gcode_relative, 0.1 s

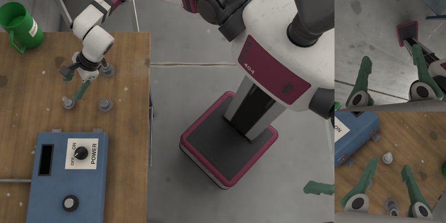R 463 -432 105, 61 -16 -78, -26 -97 0, 60. L 271 287 368, 0 0 -100, 0 -100 0, 100. Camera 516 66 1050, -21 -23 -95, -71 70 -1

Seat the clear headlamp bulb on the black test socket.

T1 G91 G1 X2.6 Y0.0 Z-1.3 A0.1 B-0.2 C0.6 S60.2
